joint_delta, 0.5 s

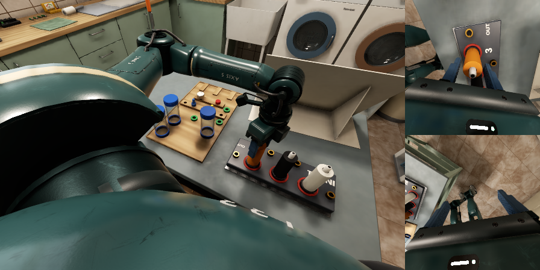R joints 0 122 12 124 -58 81 -123, 327 -336 294, 1 -1 -100, -38 -92 1, 110. L joints 80 48 -87 117 -98 89 -24, 397 178 116, 0 0 -100, 100 -3 0, 52. Torso joints 433. Base. Head 50 49. Camera 80 59 518, 42 50 -76, 76 -65 0

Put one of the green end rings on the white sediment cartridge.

L536516531508547538503500 E499500
